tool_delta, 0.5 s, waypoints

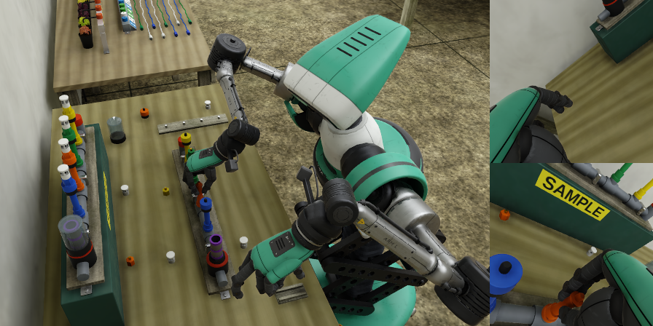R -127 895 897, -8 100 -2, -99 -8 8, 4, tips 14 35 124, 23 53 126, 6 56 124, -10 43 56, -22 42 51. L 40 729 494, 0 100 0, 96 0 27, 96, tips 15 12 123, 24 -105 124, 6 -106 125, -10 -40 66, -21 -39 59. Base. Camera 1001, 0 67 75, 100 1 0

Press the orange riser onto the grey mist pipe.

R500501496501499500496t501513496i499493497m499494497r500500500l500500500 L500498500500500500500t500500500i499500500m500500500r500500500l500500500 B500500500
